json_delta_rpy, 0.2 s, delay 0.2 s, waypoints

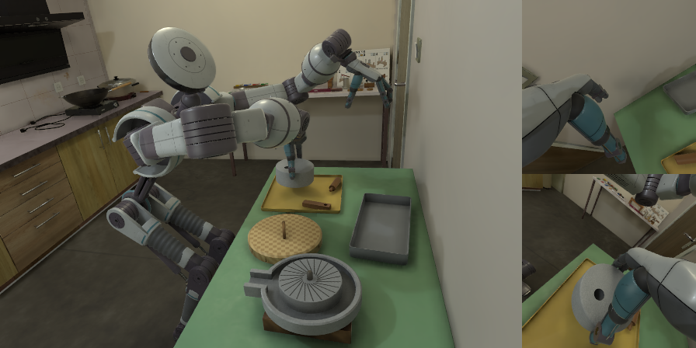R 539 59 111, -1 0 -100, -14 99 0, 119, tips 23 -24 146, 30 139 148, 6 137 150. L 799 230 306, 0 0 -100, -100 0 0, 119, tips 22 14 152, 30 -130 154, 6 -130 154. Camera 841 -1159 678, -31 85 -42, 95 29 -10

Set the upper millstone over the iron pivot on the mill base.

{"right": {"position": {"x": -1.0, "y": -0.6, "z": 8.7}, "rotation": {"roll": 0.1, "pitch": 0.3, "yaw": -0.2}, "thumb": {"thumb_x": -1.0, "thumb_y": 23.5, "thumb_z": 6.0}, "index": {"index_x": -1.0, "index_y": -19.6, "index_z": 6.2}, "middle": {"middle_x": 0.2, "middle_y": -8.6, "middle_z": 1.7}}, "left": {"position": {"x": -1.5, "y": -0.3, "z": 1.3}, "rotation": {"roll": 0.0, "pitch": -0.1, "yaw": -0.2}}}
